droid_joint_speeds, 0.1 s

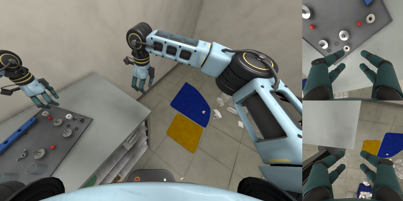R joints 97 5 -87 72 -85 95 -82, 490 38 194, 1 0 -100, 86 -51 0, 35, tips 19 -26 131, 19 26 131, -19 26 131, -19 -26 131. L joints 108 82 -107 90 -87 91 38, 441 492 140, -1 -1 -100, 86 51 -1, 36, tips 19 26 131, 19 -26 131, -19 -26 131, -19 26 131. Torso joints 708. Base. Head 0 52. Camera 129 3 551, 61 0 -79, 0 -100 0

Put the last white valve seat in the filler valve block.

[0.00, 0.00, 0.00, 0.00, 0.00, 0.00, 0.00, 0.68, 0.000, 0.000, 0.000, 0.000, 0.000, 0.000, 0.000, 0.000, 0.000, 0.000, 0.000, 0.000, -0.32, -0.23, -0.02, -1.04, 0.13, -0.29, -0.82, 0.68, 0.000, 0.000, 0.000, 0.000, 0.000, 0.000, 0.000, 0.000, 0.000, 0.000, 0.000, 0.000, 0.000, 0.000, 0.000, 0.00, 0.00, 0.00]
